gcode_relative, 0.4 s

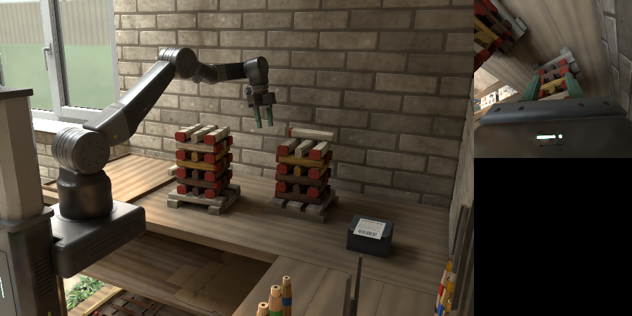R 750 -244 289, -11 -24 -97, 91 -42 0, 47. Base. Camera -689 -893 625, 84 45 -29, 48 -88 1

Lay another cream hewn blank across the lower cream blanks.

G91 G1 X13.2 Y87.8 Z-40.9 A5.8 B-3.0 C-12.6 S47.2
